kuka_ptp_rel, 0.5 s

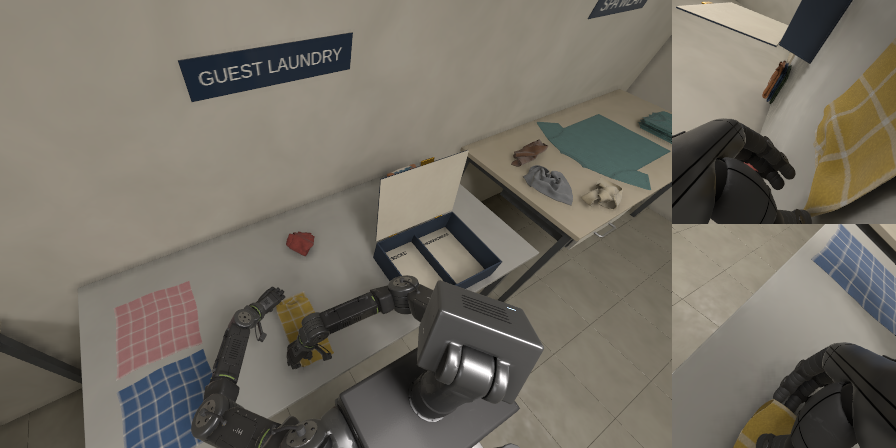R joints 51 7 -90 91 54 -63 -3, 340 122 30, -4 -24 -97, 3 97 -24, 27, tips 13 19 104, 17 60 105, 3 59 105, -10 58 102, -24 60 92. L joints 38 36 -59 69 116 -31 -95, 579 124 35, 39 -27 -88, -22 90 -38, 27, tips 13 -20 104, 18 -59 105, 4 -59 105, -10 -59 102, -23 -60 92. Torso joints 799. Base. Camera 51 213 1116, 54 -33 -77, -47 -88 5

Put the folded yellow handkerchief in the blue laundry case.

R: PTP_REL {A1 -0.12, A2 -0.85, A3 -0.10, A4 -0.23, A5 -0.40, A6 -0.29, A7 0.64}
R: GRIP(27.0)
R: SET_index({index_x 0.3, index_y -1.3, index_z 0.7})
L: PTP_REL {A1 0.45, A2 -0.48, A3 0.81, A4 -1.76, A5 0.61, A6 -1.43, A7 -1.09}
L: GRIP(26.9)
